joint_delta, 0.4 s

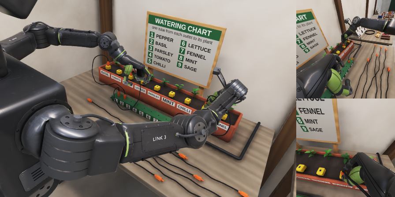R joints 69 24 -27 33 62 -65 10, 717 -283 144, -1 56 -83, 98 -15 -11, 1, tips 10 33 125, 18 54 126, 7 45 63, -10 43 56, -22 42 51. L joints 92 32 -89 96 96 -46 32, 497 -31 230, -24 -37 -90, -78 62 -5, 26, tips 16 -18 106, 16 -75 108, 6 -43 74, -10 -40 66, -21 -39 59. Torso joints 414. Base. Camera -97 -470 664, 70 45 -56, 58 -81 8

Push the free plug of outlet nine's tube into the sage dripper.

R504500500496500497498524t506485500i497520499m500497509r500497510l501497508 L500500500499500500499501t500500501i501499500m500500500r500500500l500500499 B500500500
